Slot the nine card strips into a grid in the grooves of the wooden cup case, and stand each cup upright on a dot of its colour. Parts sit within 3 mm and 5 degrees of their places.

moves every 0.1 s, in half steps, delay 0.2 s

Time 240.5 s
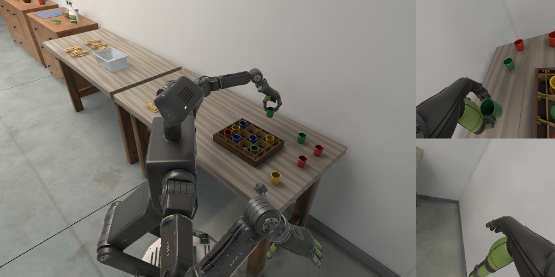C538 R554680355501600500600499505096t515488623i521606624m504606625r487607622l472604602e481682325 L583720596501600501400501504037t515483624i524430625m507430626r490458557l479459553e484681592

L415492437499500503500
L415496437
L417502436
L418508438e425498493
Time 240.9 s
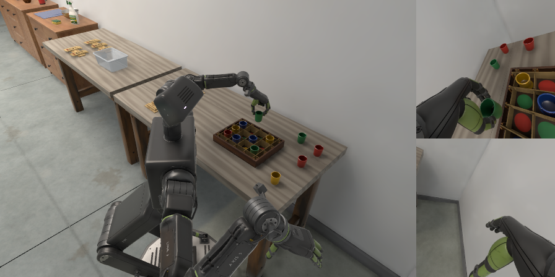C538 R554680355501600500600499505096t515488623i521606624m504606625r487607622l472604602e481682325 L564718582501600501400500503037t515483624i524430625m507430626r490458557l479459553e465679593

L429518445e437502491
L444524459
L470526475
L488526491
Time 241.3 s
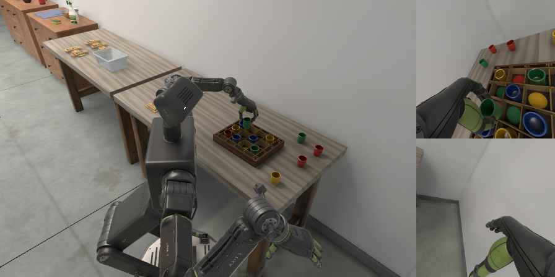C538 R554680355501600500600499505096t515488623i521606624m504606625r487607622l472604602e481682325 L549722571501600501400501504037t515483624i524430625m507430626r490458557l479459553e451678591

L499514498498502501500
hold
hold
hold
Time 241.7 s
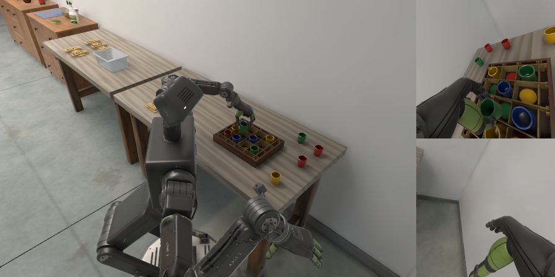C538 R554680355501600500600499505096t515488623i521606624m504606625r487607622l472604602e481682325 L547725570500600500400500504037t515483624i524430625m507430626r490458557l479459553e449678591

hold
hold
L503500501
hold
L503500501
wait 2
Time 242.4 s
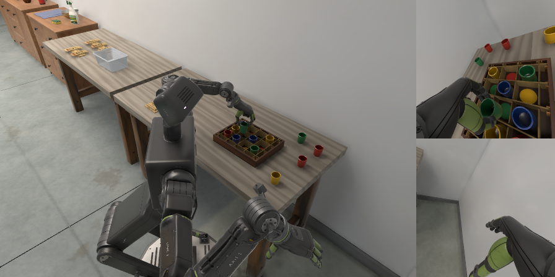C538 R554680355501600500600499505096t515488623i521606624m504606625r487607622l472604602e481682325 L547725570500600500400500504037t515483624i524430625m507430626r490458557l479459553e449678591

L504504492501498502500
L506510487t499493499m500505498l500499499
L508522486503500501500
L505534492503500501500
